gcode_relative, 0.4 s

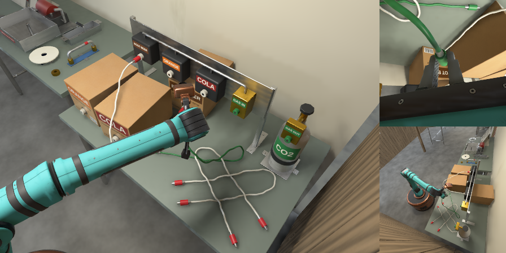R 855 -69 1012, 29 45 -84, -82 58 2, 17. Base. Camera 434 -511 1800, 45 44 -78, 71 -70 1

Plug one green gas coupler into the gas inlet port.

G91 G1 X38.9 Y-20.3 Z10.8 A0.3 B-1.1 C-15.8 S0.0
